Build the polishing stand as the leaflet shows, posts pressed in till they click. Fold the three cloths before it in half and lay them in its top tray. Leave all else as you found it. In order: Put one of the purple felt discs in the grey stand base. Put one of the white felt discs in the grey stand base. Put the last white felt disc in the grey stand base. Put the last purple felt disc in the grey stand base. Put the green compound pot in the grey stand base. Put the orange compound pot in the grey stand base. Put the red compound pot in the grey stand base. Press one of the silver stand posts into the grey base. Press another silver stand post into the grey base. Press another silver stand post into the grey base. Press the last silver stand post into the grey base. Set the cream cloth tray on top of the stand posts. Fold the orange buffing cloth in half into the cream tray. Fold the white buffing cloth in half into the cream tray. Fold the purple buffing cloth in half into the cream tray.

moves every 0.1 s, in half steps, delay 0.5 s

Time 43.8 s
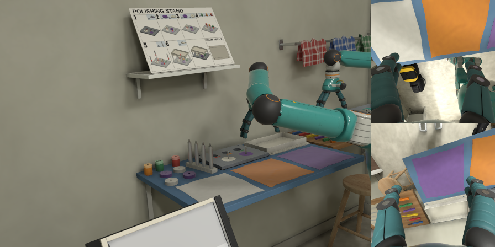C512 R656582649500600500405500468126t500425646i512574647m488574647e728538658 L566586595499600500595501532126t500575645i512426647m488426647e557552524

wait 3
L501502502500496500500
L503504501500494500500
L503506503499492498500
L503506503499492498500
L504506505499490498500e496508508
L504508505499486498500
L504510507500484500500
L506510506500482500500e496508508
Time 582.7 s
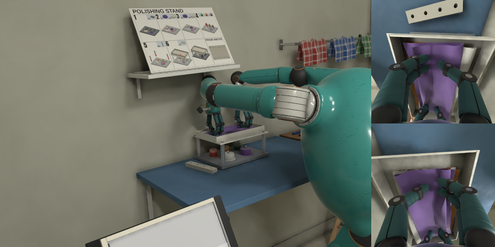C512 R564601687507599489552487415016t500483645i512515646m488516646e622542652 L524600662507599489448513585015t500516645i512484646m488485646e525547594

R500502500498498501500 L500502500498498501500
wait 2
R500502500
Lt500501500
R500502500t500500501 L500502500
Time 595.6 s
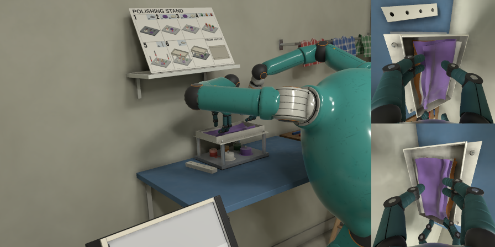C512 R564587678477590537547544423033t500475645i512525647m488525646e650517662 L528592656476589539453454576032t500524645i512476646m488475646e505544570

R486520509487500494500t500503499i500497499m500497499 L493508515494500496500t500498500i500501500m500501500
R491522505484500491500t500501500i500498500m500498500 L498514511489500493500t500494498i500504499m500503499
R495522504484500491500t500503499i500498499 L496516508486500490500t500498500i500501500m500501500
R497520503484500491500t500505498i500496499m500496499 L497516503483500489500t500501500i500501500m500502500
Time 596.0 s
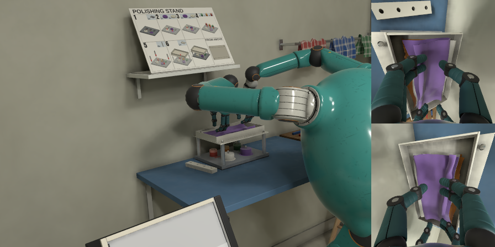C512 R560591681480593532548538421022t500481645i512520647m488520646e645522662 L526592661475588541454452575023t500520646i512480647m488479647e506545572

R499516504486500490500t500500501i500499500m500499500 L499514503482500489500
R499512503487500492500t500501500i500499500m500499500e475514489 L499510503482500491500
R499508503489500493500t500497501i500501501m500501501 L499506503484500491500
R499504503489500493500 L499504503483500489500
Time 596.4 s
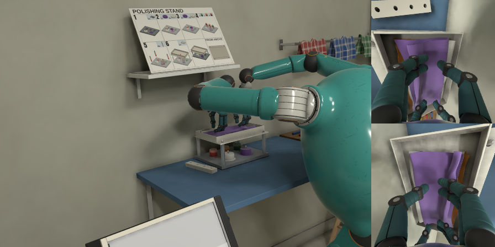C512 R557596683487597521551525417016t500483645i512517646m488517646e638529661 L525595664479592534452460578014t500515645i512484646m488483646e508546576

R498506501489500493500 L499506503482500489500
R499504503489500493500 L499504503482500489500
R499504503489500493500 L499504503484500491500
R498504501489500493500 L499504503484500491500
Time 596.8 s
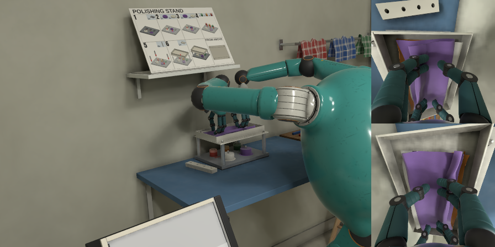C512 R557598683492599512552515416013t500485645i512515646m488515646e634532660 L525597664486596523450473582016t500517645i512484646m488484646e511547580

R498504501491500492500 L499506503484500491500
R499504503492500494500 L499504503484500491500
R500504500492500496500 L497504503487500492500
R500502500494500496500 L499502503490500495500
